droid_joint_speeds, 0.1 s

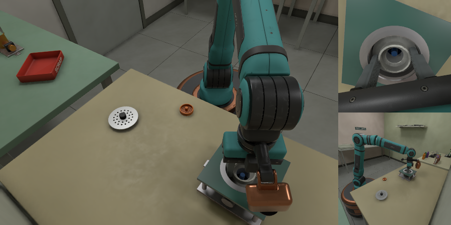R joints -54 9 94 0 77 0, 467 556 62, 0 0 -100, -81 59 0, 52. Camera 716 705 559, -30 -60 -74, -85 52 -7

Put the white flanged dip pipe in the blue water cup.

[0.00, 0.00, 0.00, 0.00, 0.00, 0.00, 0.39]
